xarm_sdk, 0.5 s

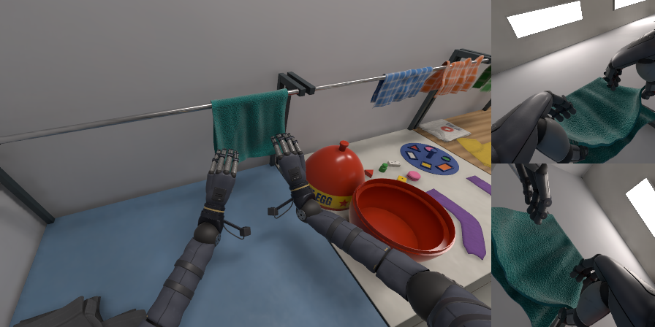R 681 -102 1051, 97 22 3, -9 26 96, 56, tips 15 11 125, 21 82 125, 4 82 125, -13 83 122, -28 85 109. L 616 45 1043, 100 -9 3, 6 27 -96, 56, tips 15 -11 125, 21 -82 125, 4 -82 125, -13 -83 122, -28 -85 110. Base. Head 0 42. Camera 134 0 1473, 74 0 -67, 0 -100 0
right.set_servo_cartesian([681.4, -102.2, 1051.5, 88.0, 16.0, 102.2])
right.set_gripper_position(495)
right.move_thumb(14.8, 11.3, 124.5)
right.move_index(21.0, 82.2, 125.3)
right.move_middle(4.0, 82.2, 125.5)
right.move_ring(-12.7, 82.6, 121.8)
right.move_little(-27.8, 85.1, 109.2)
left.set_servo_cartesian([615.9, 44.8, 1043.0, -88.0, 15.8, -94.5])
left.set_gripper_position(494)
left.move_thumb(14.7, -11.4, 124.6)
left.move_index(20.7, -82.4, 125.4)
left.move_middle(4.1, -81.9, 125.5)
left.move_ring(-12.6, -82.7, 121.8)
left.move_little(-27.5, -84.7, 109.5)
base.move(0.0, 0.0, 0.0)
head.move(0.0, 42.1)

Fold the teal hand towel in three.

right.set_servo_cartesian([683.3, -102.9, 1053.3, 88.0, 16.0, 102.2])
right.set_gripper_position(345)
right.move_thumb(14.9, 17.9, 124.5)
right.move_index(21.0, 75.9, 125.3)
right.move_middle(4.0, 75.9, 125.5)
right.move_ring(-12.6, 75.6, 121.8)
right.move_little(-27.7, 77.5, 109.3)
left.set_servo_cartesian([617.1, 46.7, 1044.6, -88.0, 15.8, -94.5])
left.set_gripper_position(352)
left.move_thumb(14.8, -17.0, 124.7)
left.move_index(20.7, -76.1, 125.4)
left.move_middle(4.2, -75.6, 125.5)
left.move_ring(-12.5, -75.7, 121.8)
left.move_little(-27.5, -80.3, 109.6)
base.move(0.1, 0.0, 0.0)
